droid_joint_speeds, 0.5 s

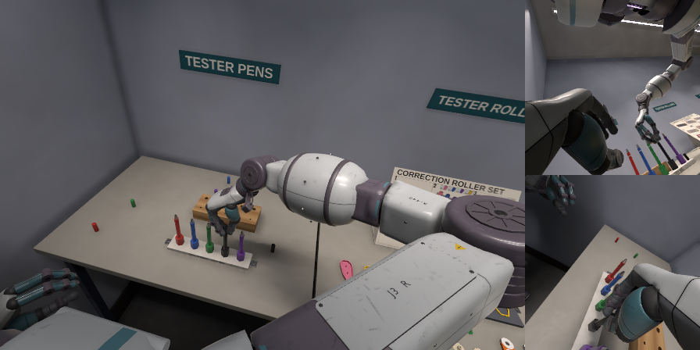R joints 123 54 -113 118 103 -47 -27, 574 -123 984, -2 -12 -99, 11 99 -12, 0, tips 22 47 153, 34 66 155, 8 70 154. L joints -35 9 16 137 147 -50 -123, 292 177 966, 78 -57 -26, -21 15 -97, 30, tips 22 -33 154, 30 -83 155, 6 -84 154. Torso joints 487. Base. Camera 74 -304 1598, 79 13 -60, 23 -97 8

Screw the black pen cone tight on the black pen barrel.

[0.06, 0.06, -0.09, 0.29, -1.09, -0.01, 1.96, 1.00, 0.000, 0.000, 0.000, 0.000, 0.000, 0.000, 0.000, 0.000, 0.000, 0.00, 0.00, 0.00, 0.00, 0.00, 0.00, 0.00, 0.75, 0.000, 0.000, 0.000, 0.000, 0.000, 0.000, 0.000, 0.000, 0.000, 0.001, 0.000, 0.000, 0.000]
